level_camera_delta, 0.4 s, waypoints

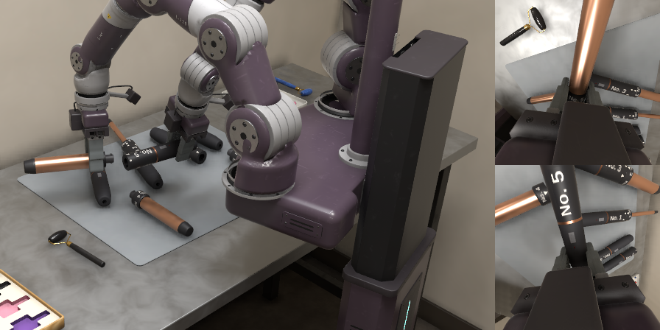R -89 855 1580, -19 94 29, -55 -35 76, 34. L -256 856 1502, 3 100 -9, -32 9 94, 34. Base. Camera 1814, 4 49 87, 100 -7 0

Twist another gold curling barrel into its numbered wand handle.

R503495486505531503466 L507500503500496500466 B500500500
